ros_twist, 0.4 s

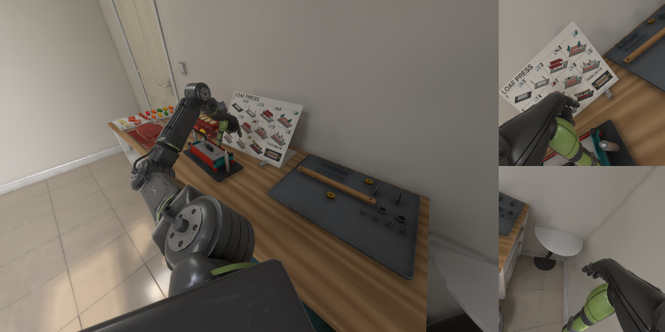R 279 -285 366, 0 0 -100, 100 0 0, 96, tips 15 -12 123, 21 106 124, 4 106 125, -13 107 122, -28 104 102. L 177 702 162, 0 -2 -100, -90 -44 1, 72, tips 15 12 123, 15 -105 124, 6 -44 74, -10 -40 66, -21 -39 60. Base. Head 71 37. Camera 47 83 498, 26 75 -61, 94 -33 0

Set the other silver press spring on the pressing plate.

right_twist: {linear: {x: 0.000, y: 0.000, z: 0.000}, angular: {x: 0.00, y: 0.00, z: 0.00}}
right_gripper: {position: 0.096}
right_thumb: {thumb_x: 0.000, thumb_y: 0.000, thumb_z: 0.000}
right_index: {index_x: 0.000, index_y: 0.000, index_z: 0.000}
right_middle: {middle_x: 0.000, middle_y: 0.000, middle_z: 0.000}
right_ring: {ring_x: 0.000, ring_y: 0.000, ring_z: 0.000}
right_little: {little_x: 0.000, little_y: 0.000, little_z: 0.000}
left_twist: {linear: {x: 0.049, y: -0.007, z: -0.039}, angular: {x: -0.23, y: -0.16, z: 0.54}}
left_gripper: {position: 0.072}
left_thumb: {thumb_x: 0.000, thumb_y: 0.000, thumb_z: 0.000}
left_index: {index_x: 0.000, index_y: 0.000, index_z: 0.000}
left_middle: {middle_x: 0.000, middle_y: 0.000, middle_z: 0.000}
left_ring: {ring_x: 0.000, ring_y: 0.000, ring_z: 0.000}
left_little: {little_x: 0.000, little_y: 0.000, little_z: 0.000}
cmd_vel: {linear: {x: 0.000, y: 0.000}, angular: {z: 0.000}}
head: {pan: 0.00, tilt: 0.00}
